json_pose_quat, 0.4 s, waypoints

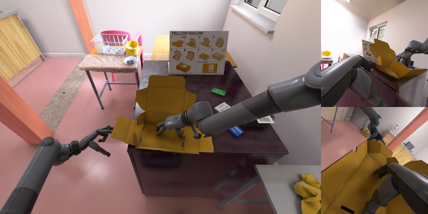R 523 -48 874, 7 4 -100, 20 98 5, 96, tips 16 -17 118, 29 107 123, 6 107 124, -13 40 67. L 480 233 872, -1 -87 -50, -87 25 -42, 93, tips 16 9 123, 29 -101 125, 6 -102 124, -13 -40 67. Base. Head 0 46. Camera 128 0 1476, 70 0 -72, 0 -100 0
{"right": {"position": [0.523, -0.048, 0.874], "rotation": [0.035, 0.100, 0.994, 0.023], "gripper": 0.096, "thumb": [0.016, -0.017, 0.118], "index": [0.029, 0.107, 0.123], "middle": [0.006, 0.107, 0.124], "ring": [-0.013, 0.040, 0.067]}, "left": {"position": [0.480, 0.233, 0.872], "rotation": [0.255, 0.435, -0.749, 0.430], "gripper": 0.093, "thumb": [0.016, 0.009, 0.123], "index": [0.029, -0.101, 0.125], "middle": [0.006, -0.102, 0.124], "ring": [-0.013, -0.040, 0.067]}, "base": [0.000, 0.000, 0.000], "head": [0.000, 0.801]}

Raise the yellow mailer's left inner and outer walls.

{"right": {"position": [0.523, -0.051, 0.867], "rotation": [0.031, 0.103, 0.994, 0.009], "thumb": [0.017, -0.017, 0.119], "middle": [0.006, 0.102, 0.126], "ring": [-0.013, 0.040, 0.066]}, "left": {"position": [0.489, 0.226, 0.902], "rotation": [0.198, 0.334, -0.835, 0.390], "gripper": 0.094, "index": [0.029, -0.102, 0.124]}, "base": [0.000, 0.000, -0.001]}
